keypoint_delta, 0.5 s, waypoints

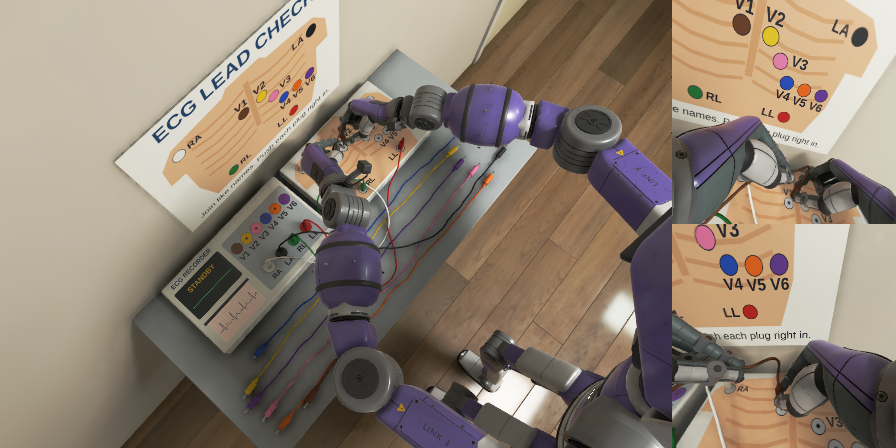R 15 970 501, -47 82 -33, -58 0 82, 0, tips 15 39 124, 16 60 125, 7 45 63, -10 43 56. L -11 904 453, 34 62 71, 90 0 -44, 0, tips 15 -39 125, 17 -51 126, 6 -45 62, -10 -43 55. Base. Camera 1054, -1 96 29, 100 1 0

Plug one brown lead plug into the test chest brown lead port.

R500505501503499495497499502t503516494i502484494m500500500r500500500 Lt502479492i504519492m500500500r500501501 B500500500
